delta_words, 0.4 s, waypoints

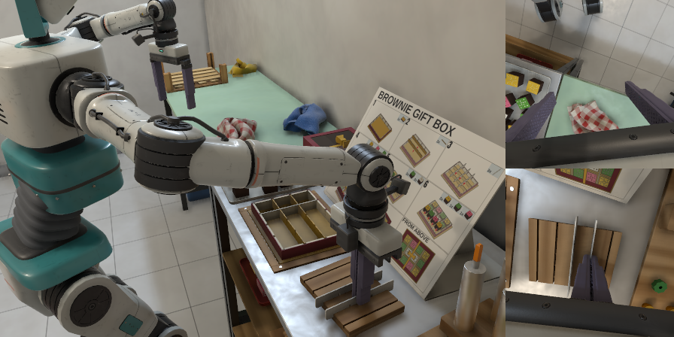R 151 589 606, 0 100 0, 44 0 -90, 1. L -260 424 1273, 0 100 0, -72 0 69, 128. Base. Camera 620, -4 47 88, 100 8 0

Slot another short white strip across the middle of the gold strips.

R left 6 up 39 away 17 tipaway 0 close 1
